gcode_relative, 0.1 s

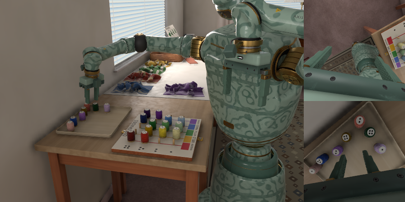R 605 -449 96, 6 -16 -99, -93 -38 0, 42. L 406 271 276, 0 0 -100, 0 -100 0, 110. Base. Camera 968 746 524, -47 -81 -35, -86 51 -3

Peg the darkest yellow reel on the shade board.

T1 G91 G1 X8.1 Y-10.4 Z-6.0 A0.4 B0.1 C1.8 S41.9
